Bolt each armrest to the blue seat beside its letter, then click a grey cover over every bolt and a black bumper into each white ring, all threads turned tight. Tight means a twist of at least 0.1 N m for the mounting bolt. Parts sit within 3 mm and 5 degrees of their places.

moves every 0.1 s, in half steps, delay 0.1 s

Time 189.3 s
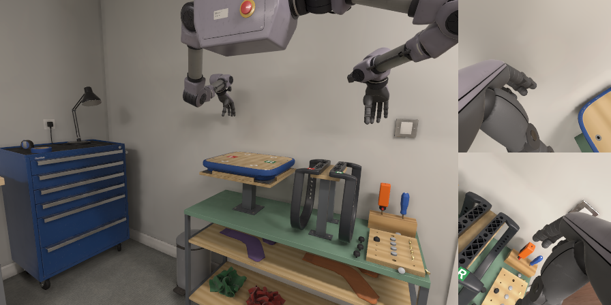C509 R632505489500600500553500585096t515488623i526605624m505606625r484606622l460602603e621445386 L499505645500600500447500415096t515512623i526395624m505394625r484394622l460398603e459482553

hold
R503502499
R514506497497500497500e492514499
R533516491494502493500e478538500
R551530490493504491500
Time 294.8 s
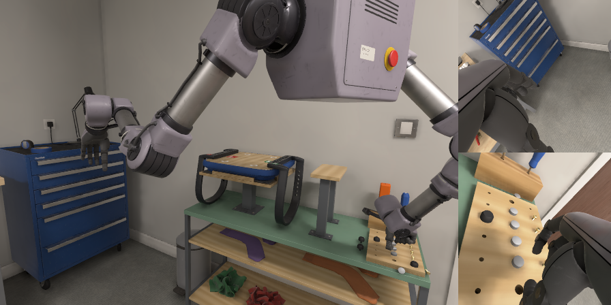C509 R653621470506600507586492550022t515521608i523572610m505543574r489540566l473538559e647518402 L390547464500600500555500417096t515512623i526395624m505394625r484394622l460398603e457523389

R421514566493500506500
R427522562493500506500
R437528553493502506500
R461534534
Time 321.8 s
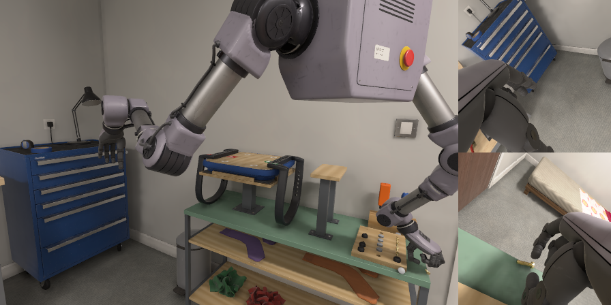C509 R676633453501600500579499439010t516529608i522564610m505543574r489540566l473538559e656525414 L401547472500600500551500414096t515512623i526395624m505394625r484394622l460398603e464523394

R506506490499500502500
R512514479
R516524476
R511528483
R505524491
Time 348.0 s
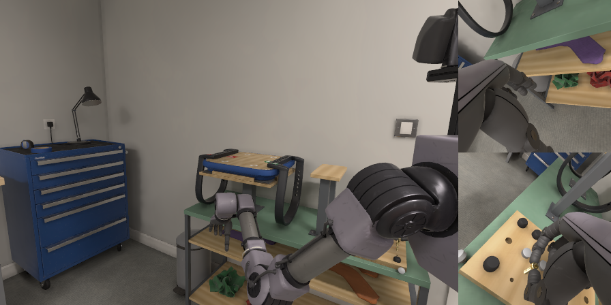C509 R664616473500600500414500550000t515534608i522555610m505543569r489541561l473539555e692612396 L498624482500600500514500401096t515512623i526395624m505394625r484394622l460398603e526600385

R500446500e502454505 L500446500e497454501
R500450500e502456505 L500450500e497456501
R500454500e501456503 L500454500e499458502
R500458500e500458500 L500458500e500458500
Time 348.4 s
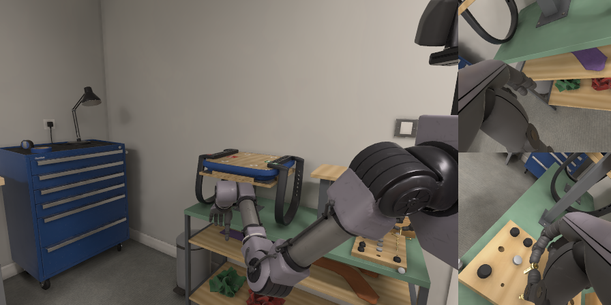C509 R664606473500600500414500550000t515534608i522555610m505543569r489541561l473539555e692602397 L498613482500600500514500401096t515512623i526395624m505394625r484394622l460398603e526591385

R500456500e500456500 L500458500e500456500
R500458500e500456500 L500458500e500456500
R500458500e500456500 L500458500e500458500
R500460500e500458500 L500458500e500458500
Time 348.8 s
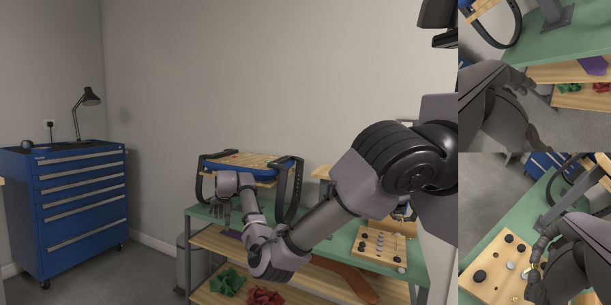C509 R664597473500600500414500550000t515534608i522555610m505543569r489541561l473539555e692593397 L498604482500600500514500401096t515512623i526395624m505394625r484394622l460398603e526582385

R500458500e501458503 L500458500e500458500
R500458500e500458500 L500458500e500458500
R500458500e500458500 L500460500e500458500
R500460500e500458500 L500460500e500458500
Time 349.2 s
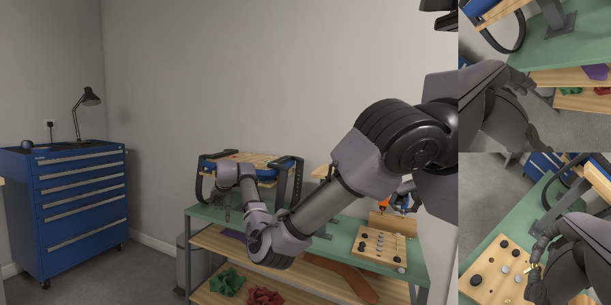C509 R664588473500600500414500550000t515534608i522555610m505543569r489541561l473539555e692584397 L498595482500600500514500401096t515512623i526395624m505394625r484394622l460398603e526573385

R500458500e500458500 L500458500e500458500
R500458500t502503499e500458500 L500458500e500458500
R500458500e500458500 L500458500e500458500
R500462500e500458500 L500460500e500460500
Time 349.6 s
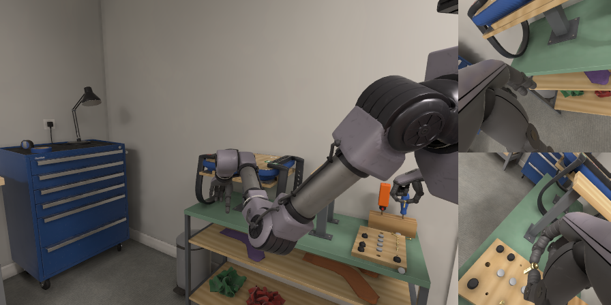C509 R664579473500600500414500550000t516534608i522555610m505543569r489541561l473539555e692575397 L498586482500600500514500401096t515512623i526395624m505394625r484394622l460398603e526564385

R500458500e500458500 L500458500e500458500
R500456500e500456500 L500458500e500456500
R500456500e500456500 L500456500e500456500
R500456500e500456500 L500456500e500458500
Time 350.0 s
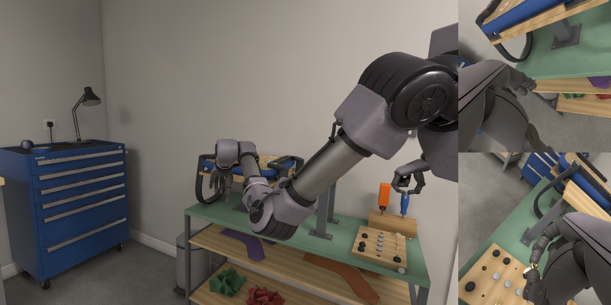C509 R664570473500600500414500550000t516534608i522555610m505543569r489541561l473539555e692566397 L498577482500600500514500401096t515512623i526395624m505394625r484394622l460398603e526555385

R500458500e500458500 L500458500e500458500
R500458500e500456500 L500458500e500458500
R500460500e500458500 L500458500e500458500
R500458500e500458500 L500458500e500458500
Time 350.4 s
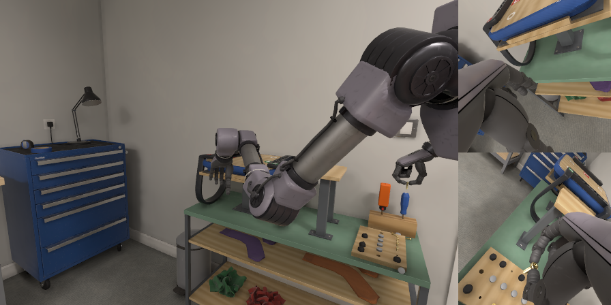C509 R664561473500600500414500550000t516534608i522555610m505543569r489541561l473539555e692557397 L498568482500600500514500401096t515512623i526395624m505394625r484394622l460398603e526546385

R500458500e499458502 L500458500e500458500
R500458500e500456500 L500458500e500458500
R500458500e500458500 L500458500e500458500
R500456500e499456502 L500456500e500456500
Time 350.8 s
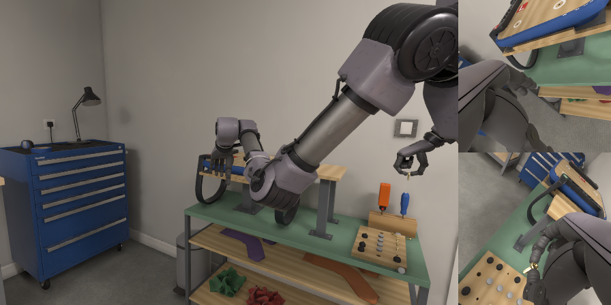C509 R664552473500600500414500550000t516534608i522555610m505543569r489541561l473539555e692548397 L498559482500600500514500401096t515512623i526395624m505394625r484394622l460398603e526537385

R500456500t500503499e499456502 L500456500e500458500
R500458500e500458500 L500458500e500458500
R500462500e501458498 L500462500e500458500
R500468500e500460496 L500468500e503460499
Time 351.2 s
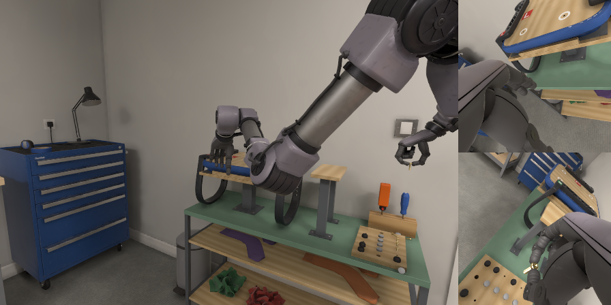C509 R664543473500600500414500550000t516534608i522555610m505543569r489541561l473539555e692539397 L498550482500600500514500401096t515512623i526395624m505394625r484394622l460398603e526528385

R500474500e498466495 L500476500e503466497
R500484500e499478497 L500484500e503478499
R500492500
hold
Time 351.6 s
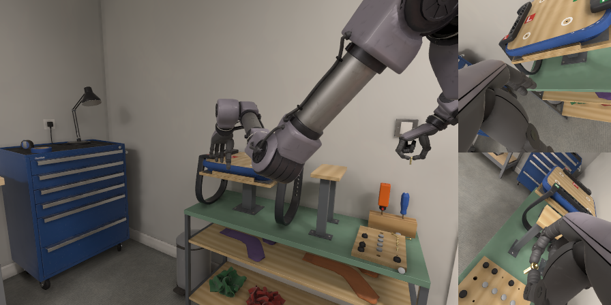C509 R664540473500600500414500550000t516534608i522555610m505543569r489541561l473539555e692534396 L498547482500600500514500401096t515512623i526395624m505394625r484394622l460398603e526523385

hold
hold
R500498500 B501501501
L500498500 B506503505
B514509513
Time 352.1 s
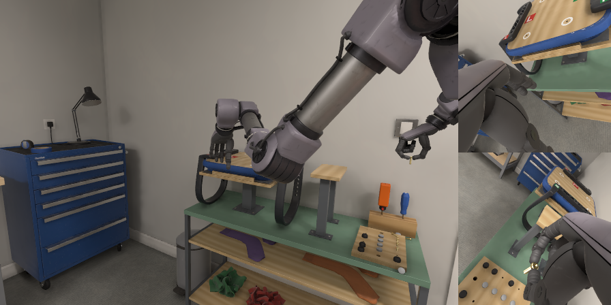C509 R663539474500600500413500550000t516534608i522555610m505543569r489541561l473539555e691534397 L497547481500600500514500401096t515512623i526395624m505394625r484394622l460398603e525523385

B524515522
B534521531
B542527538
B548531544
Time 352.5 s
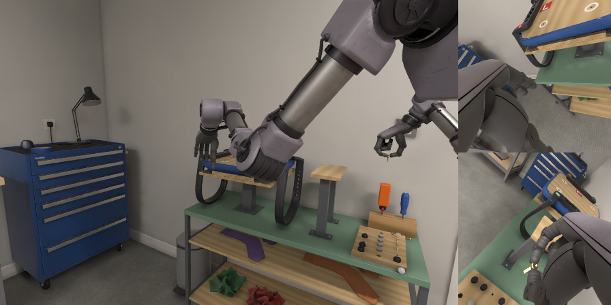C509 R642539489500600500409500542000t516534608i522555610m505543569r489541561l473539555e677534415 L476547482500600500522500403096t515512623i526395624m505394625r484394622l460398603e512523389

B552534548
B556537553
B557538553
B556538552
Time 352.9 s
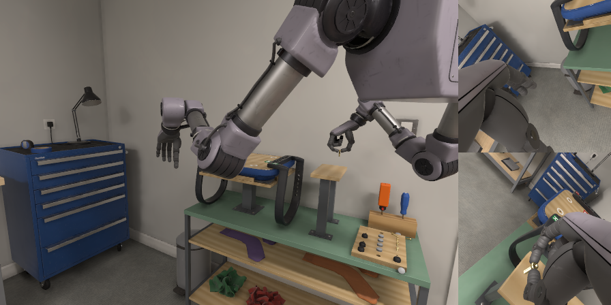C509 R602539511500600500404500528000t516534608i522555610m505543569r489541561l473539555e648534442 L439546479500600501537501407096t515512623i526395624m505394625r484394622l460398603e489523392

B555536550
B550533547
B545530543
B538525535
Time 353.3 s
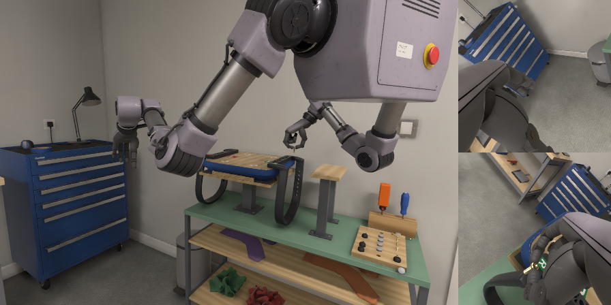C509 R562539525500600500401500515000t516534608i522555610m505543569r489541561l473539555e617534464 L404546471500600501549501413096t515512623i526395624m505394625r484394622l460398603e467523392

B530519528
B521513519
B511507511
hold
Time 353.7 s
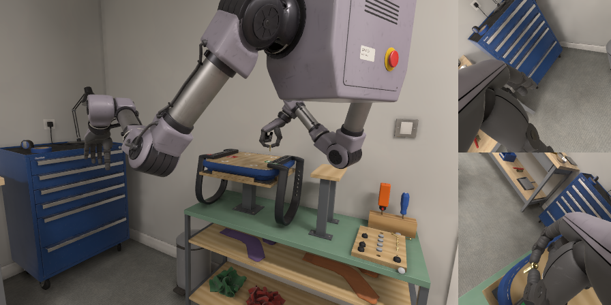C509 R544539530500600500400500509000t516534608i522555610m505543569r489541561l473539555e602534472 L389546466500600500555501416096t515512623i526395624m505394625r484394622l460398603e457523391

hold
hold
hold
hold
